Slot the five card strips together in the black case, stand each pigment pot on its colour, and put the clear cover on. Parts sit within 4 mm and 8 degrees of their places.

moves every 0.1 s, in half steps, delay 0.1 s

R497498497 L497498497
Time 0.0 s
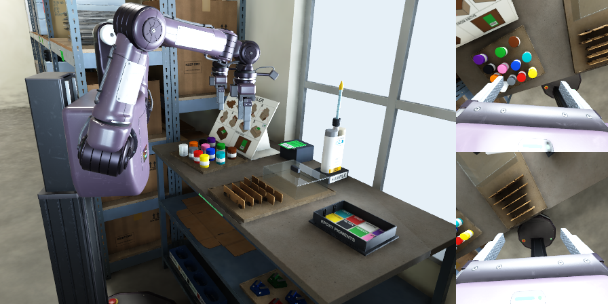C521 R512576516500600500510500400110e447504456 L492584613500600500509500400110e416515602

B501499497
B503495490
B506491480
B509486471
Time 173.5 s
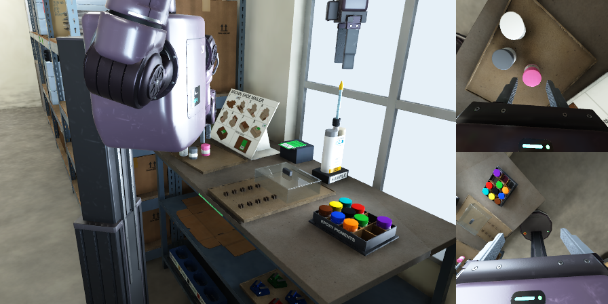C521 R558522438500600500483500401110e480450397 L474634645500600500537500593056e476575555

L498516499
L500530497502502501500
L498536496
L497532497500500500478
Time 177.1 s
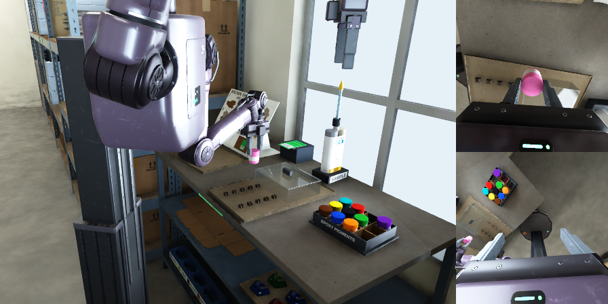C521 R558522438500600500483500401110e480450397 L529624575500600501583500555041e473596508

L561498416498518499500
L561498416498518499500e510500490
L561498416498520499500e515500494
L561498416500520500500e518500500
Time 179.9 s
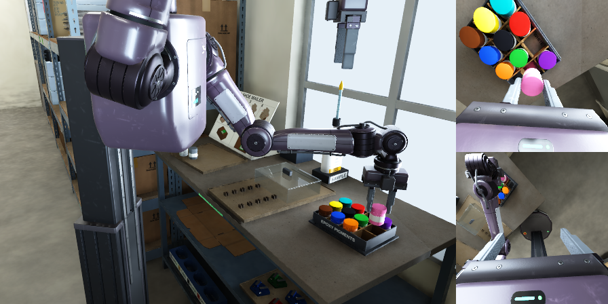C521 R558522438500600500483500401110e480450397 L609629471500600500598500480041e520579492

L497554500
L497544500
L497530500
L497516500
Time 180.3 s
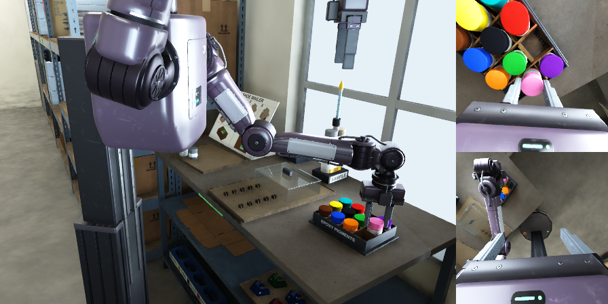C521 R558522438500600500483500401110e480450397 L609641472499600500598501480041e520579492

L497506497500500500515
hold
hold
hold
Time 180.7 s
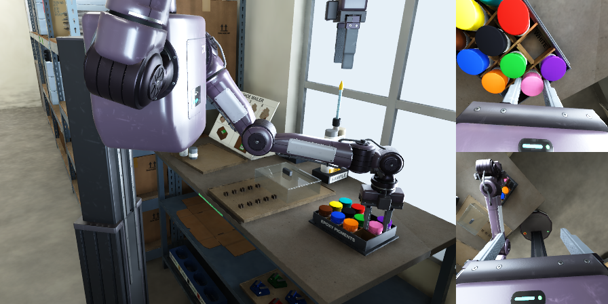C521 R558522438500600500483500401110e480450397 L609643472500600500598500480041e521579492

hold
hold
hold
hold
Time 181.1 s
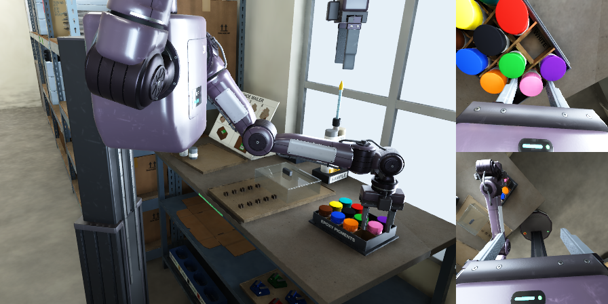C521 R558522438500600500483500401110e480450397 L609644471499600500598501480056e521579492

L497498500
hold
hold
L497486500
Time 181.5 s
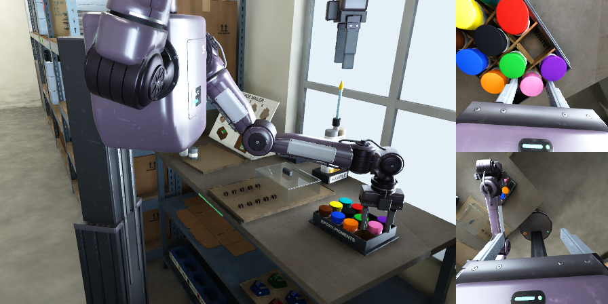C521 R558522438500600500483500401110e480450397 L609644471499600500598501480056e521579492

L496472502
L487460510500494500500
L475452524500488500500
L458454545500486500500
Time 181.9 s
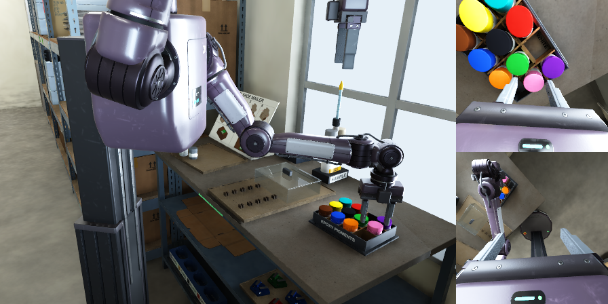C521 R558522438500600500483500401110e480450397 L607637473499600500599501483056e519580492

L440464564500484500500
L429478574500480500500
L427488577500480500500
L428496578502482501500
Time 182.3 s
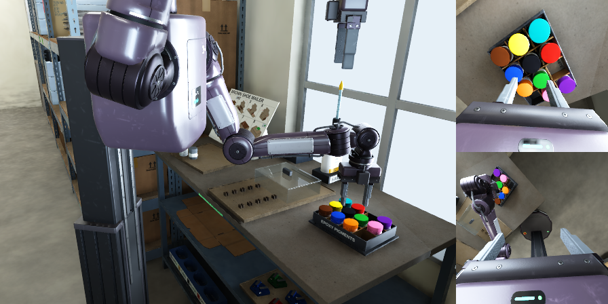C521 R558522438500600500483500401110e480450397 L594631487500600499600500496056e507588499

L428500578502482501500e437522521
L427500577502480501500
L427498577502480501500
L427498577500480500500
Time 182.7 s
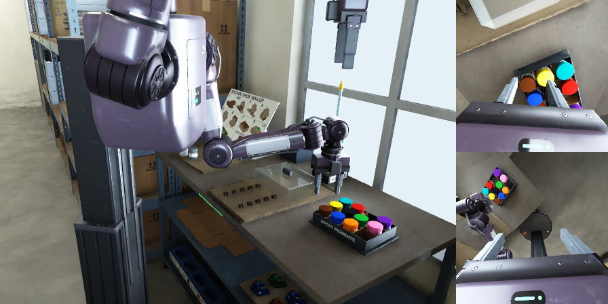C521 R558522438500600500483500401110e480450397 L578630505500600500599500511056e491594504

L427500577500480500500
L428500576502482501500
L430498577502482501500
L430498577500480500500
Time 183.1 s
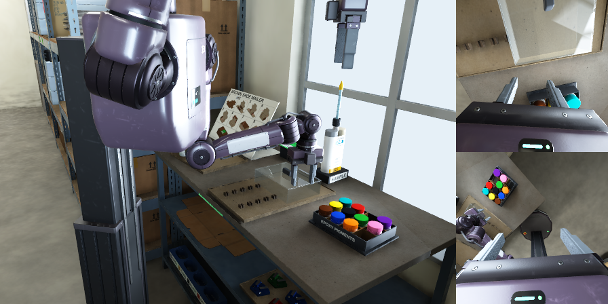C521 R558522438500600500483500401110e480450397 L562630523500600500597500526056e477596505

L428500576500480500500
L428500576502482501500
L429498574502482501500e475498483
L430498577502480501500
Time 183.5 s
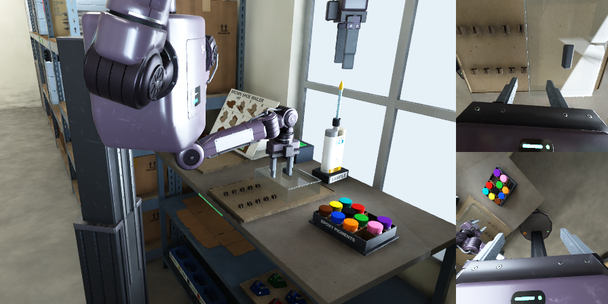C521 R558522438500600500483500401110e480450397 L546630540500600499592500540056e467595503

L430498577500480500500
L428498576500482500500
L428498576502482501500
L430498577502480501500
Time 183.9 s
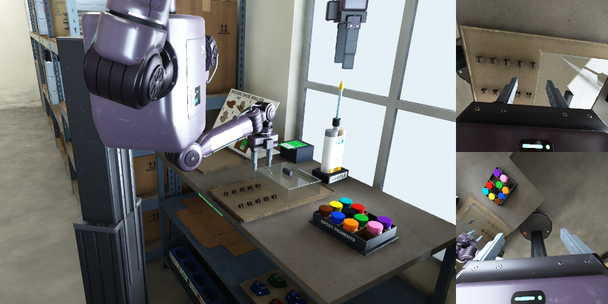C521 R558522438500600500483500401110e480450397 L530630557500600499585500553056e465595498

L430498577502480501500
L428498578503482500500
L430498577501482498500
L428498576500480500500
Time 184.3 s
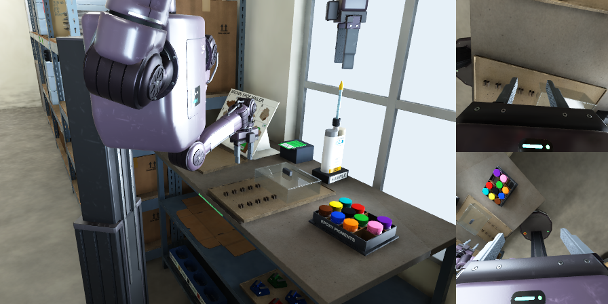C521 R558522438500600500483500401110e480450397 L514630575501600500576500565056e467595499

L428498576502480501500
L430498577502482501500
L430498577500482500500
L427498577500480500500
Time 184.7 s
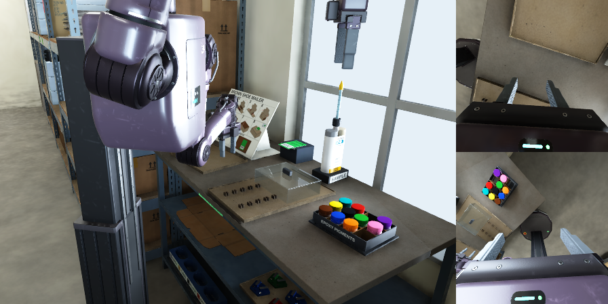C521 R558522438500600500483500401110e480450397 L499630592500600500565500576056e471596507

L427498577502480501500
L428498576502482501500
L428498576502482501500
L430498577502480501500
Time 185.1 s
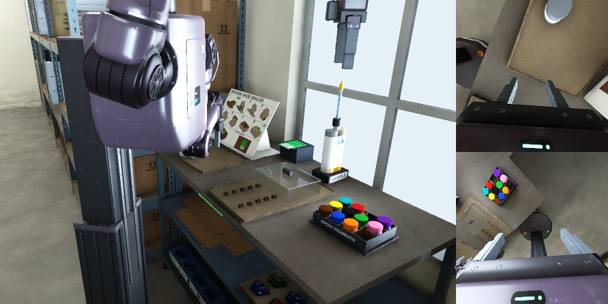C521 R558522438500600500483500401110e480450397 L482631609500600499553500585056e473594520

L430498577500480500500
L428500576503482500500
L432504571503484500500
L447512555502488501500
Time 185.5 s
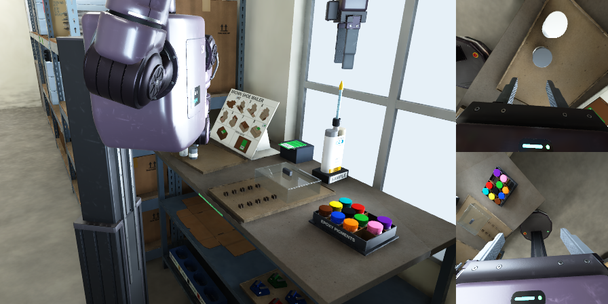C521 R558522438500600500483500401110e480450397 L467631627501600500540500592056e472588536

L465516536
L482512516
hold
hold
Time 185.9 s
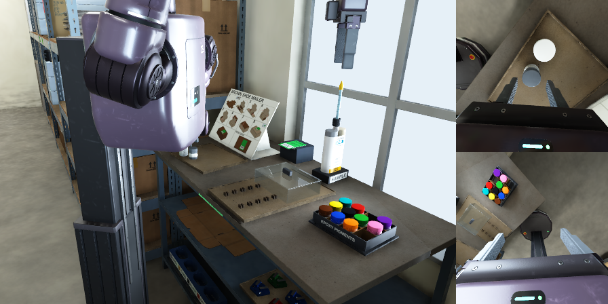C521 R558522438500600500483500401110e480450397 L460634634500600500537500593056e470583544

hold
L497516497
L497532497
L497536497
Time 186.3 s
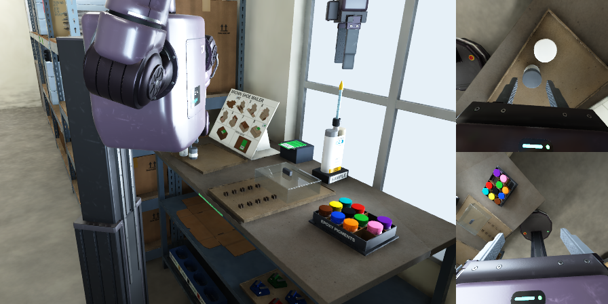C521 R558522438500600500483500401110e480450397 L460637633500600500537500593056e471583544

L498530499500500500478
L498518499
hold
hold
